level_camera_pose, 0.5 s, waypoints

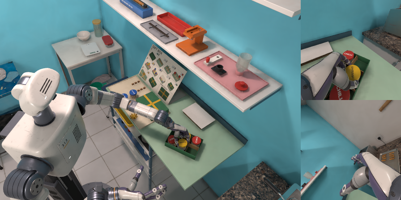R 14 820 345, 68 -3 74, 73 -8 -68, 96, tips 15 -12 123, 21 106 124, 4 106 125, -13 107 122, -28 104 102. L 213 1176 724, 19 84 -51, -93 -1 -37, 35, tips 15 -12 124, 15 -79 126, 6 -45 63, -10 -43 56, -22 -42 51. Camera 1248, 1 74 68, 100 -1 0
R504705336568497574573492432096t500500500i500500500m500500500r500500500l500500500 L553794431519584449407499463035t500500500i500500500m500500500r500500500l500500500

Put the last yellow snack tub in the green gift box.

L553797431519584449407499463039t500503500i500496500
